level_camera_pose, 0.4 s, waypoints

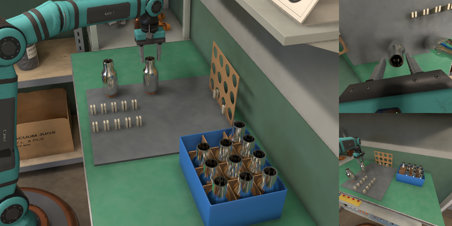R -74 770 1419, 0 100 0, -97 0 -26, 54. Base. Camera 937, 0 59 81, 100 0 0
R481693605500600500403500474054 B500500500

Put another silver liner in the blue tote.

R481696605500600500403500474054
